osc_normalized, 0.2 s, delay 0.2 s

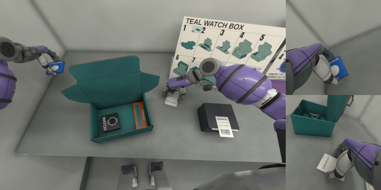R 371 -180 865, -23 7 -97, 40 92 -3, 40, tips 15 10 124, 15 86 125, 6 43 75, -10 40 66. L 532 362 979, 4 -8 -100, -99 -12 -2, 65, tips 15 -6 124, 24 -85 126, 7 -86 125, -10 -43 56. Base. Head -6 60. Camera 102 -6 1389, 50 -5 -87, -10 -99 0

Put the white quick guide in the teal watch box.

[0.000, 0.000, 0.000, 0.000, 0.000, 0.000, 0.33, 0.000, 0.000, 0.000, -0.001, -0.009, 0.000, 0.000, 0.000, 0.000, 0.000, 0.000, 0.000, 0.000, 0.000, 0.000, 0.000, 0.000, 0.000, -0.05, 0.000, 0.000, 0.000, 0.000, 0.000, 0.000, 0.000, 0.000, 0.000, 0.000, 0.000, 0.000, 0.000, 0.000, 0.000, 0.000, 0.000]
